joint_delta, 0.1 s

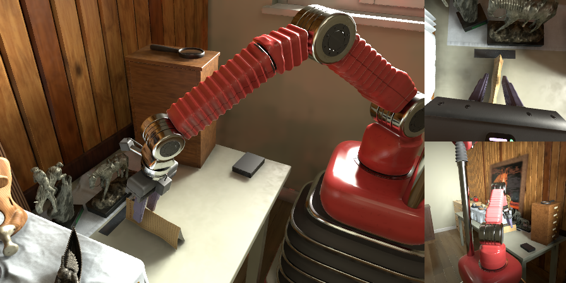R joints -48 49 74 -19 47 65, 565 497 799, 30 -3 -95, -10 -99 0, 40. Camera 124 983 1416, 38 -76 -53, -89 -46 2

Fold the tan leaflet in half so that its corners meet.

R486485529492496536510
